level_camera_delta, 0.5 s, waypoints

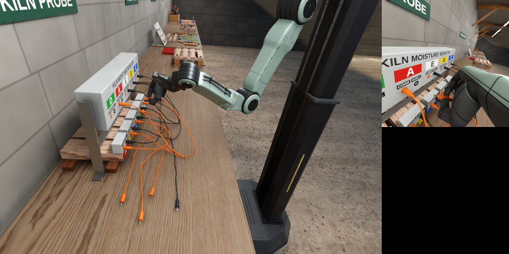R -155 390 822, -51 86 7, -23 -21 95, 0, tips 23 41 129, 25 67 131, 8 54 76, -13 52 67. Base. Camera 622, 3 53 85, 100 -6 0

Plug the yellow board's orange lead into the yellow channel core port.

R457495633504525500499t502511495i502491495m500500500r500500501 B500500500
